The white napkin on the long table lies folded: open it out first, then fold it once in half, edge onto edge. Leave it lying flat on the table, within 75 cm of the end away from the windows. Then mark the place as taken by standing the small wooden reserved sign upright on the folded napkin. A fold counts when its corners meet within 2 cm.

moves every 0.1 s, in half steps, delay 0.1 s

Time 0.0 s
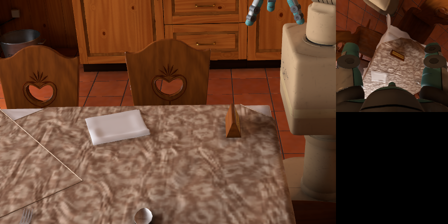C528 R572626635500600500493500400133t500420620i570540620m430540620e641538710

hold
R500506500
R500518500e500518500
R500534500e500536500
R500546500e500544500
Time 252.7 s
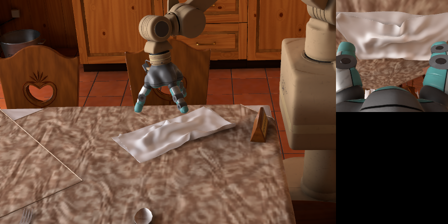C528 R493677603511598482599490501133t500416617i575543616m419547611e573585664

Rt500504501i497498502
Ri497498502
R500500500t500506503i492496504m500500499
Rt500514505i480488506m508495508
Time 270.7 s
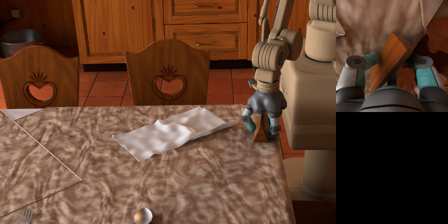C528 R563698599500600500598500478050t500461620i528516621m470517620e602571655

Ri493496499m506497499
hold
Ri493496499m506497499
Ri492496498m506497499
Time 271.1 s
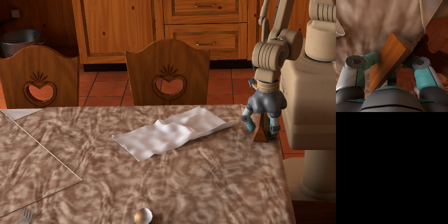C528 R564697599500600501598500478046t500460620i526515621m474515620e602571655

Ri492495498m506497499
Ri491495501m506496499
Ri491495501m506496499
Rt500503499i490494499m508496502
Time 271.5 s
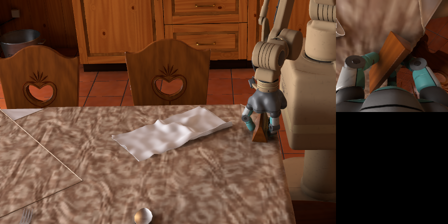C528 R564697599500600501598500478040t500459621i522513623m478513621e602571656

Ri491495498m507496502
Rm508495500
Rt500503499i493496497m507496498
Rt500503499i494496497m506497497
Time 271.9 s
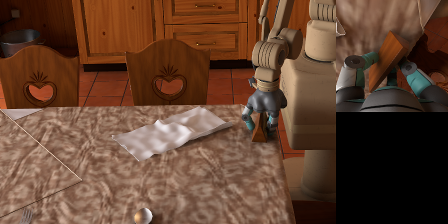C528 R564697599500600501598500478034t500458621i518510624m483510624e602571656

Rt500503499
Rt500503499
Rt500502499
hold
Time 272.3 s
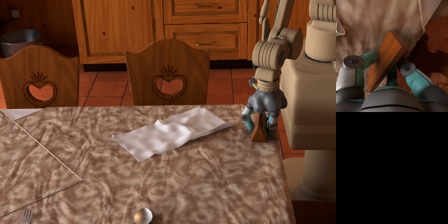C528 R564697599500600500598500478032t500457620i515509623m484509623e602571656

Rt500502499
Ri499499499m502499499
Rt500511496i487492491m513492491
Rt500520492i476486479m524486479
Rt500525488i470483469m530483468
Rm527484470
Ri477487473m523487473
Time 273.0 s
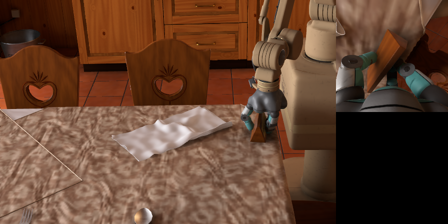C528 R564697599500600500598500478022t500456619i508505619m491505619e602571656

Ri478487474m522487474
hold
R497504499
R496492499500502500500
R489476499
R478460499500506500500
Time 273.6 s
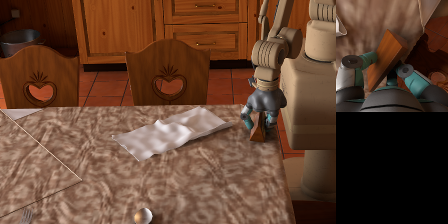C528 R563696599500600500597500477019t500457619i507504618m492505618e602570656

R465448497500508500500
R446450495500508500500
R430454494501508502500
R424464494499510503500
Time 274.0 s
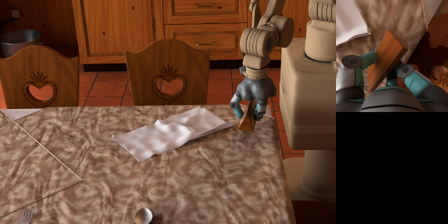C528 R552684598500600501596500471019t500457619i507504618m492505618e602567662

R420472493498510501500
R418478494500510500500
R415482493500510500500
R415488493501508502500
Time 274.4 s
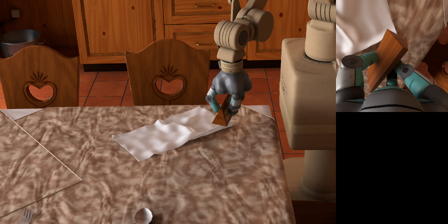C528 R534679596501600500593500464019t500457619i507504618m492505618e595571661

R415492493501508502500
R415496493498510501500
R413498493498510501500
R415502493501510502500
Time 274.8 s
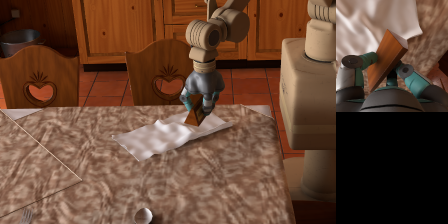C528 R517678594501600500591500459019t500457619i507504618m492505618e588576659

R415506493501510502500
R415512493499510503500
R418516494498510501500
R420522493500510500500
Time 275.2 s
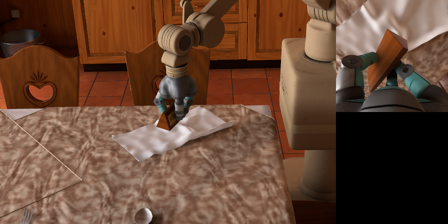C528 R497681592500600500587500451019t500457619i507504618m492505618e575590655

R422530493501508502500
R432540493501508502500
R446544495498508501500
R465544497498506501500
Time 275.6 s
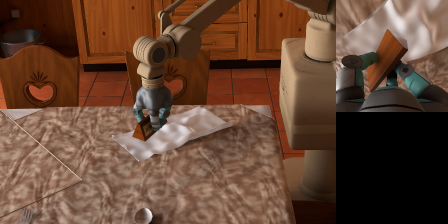C528 R482689590501600500584500446019t500457619i507504618m492505618e566606652

R483540499501506502500
R494526500
R498514501
R500510500
